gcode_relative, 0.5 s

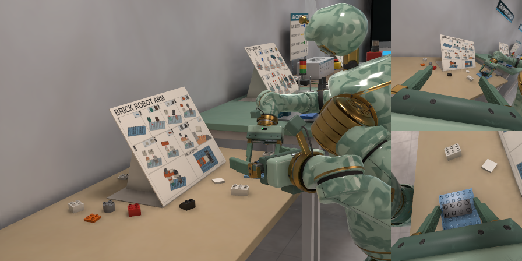R 445 -87 797, -6 57 -82, 100 10 0, 77. L 269 391 972, 83 -56 -7, -56 -83 0, 110. Base. Camera -26 1174 1230, 47 -85 -23, -88 -48 -5

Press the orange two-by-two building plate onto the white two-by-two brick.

T1 G91 G1 X1.0 Y-4.6 Z32.8 A0.0 B0.0 C0.5 S76.6
T2 G91 G1 X32.4 Y5.8 Z-6.6
